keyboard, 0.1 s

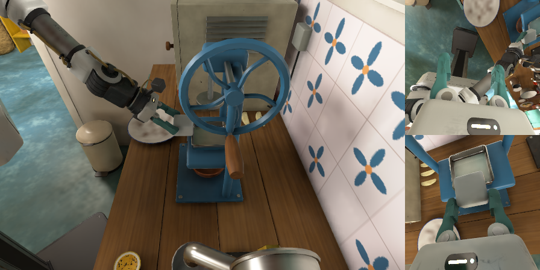R -76 387 458, 76 65 1, 2 0 -100, 51. L -273 110 634, 0 100 0, 70 0 -72, 72. Camera 605, 0 69 72, 100 0 0

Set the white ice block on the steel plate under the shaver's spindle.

R> d17 f1 x10
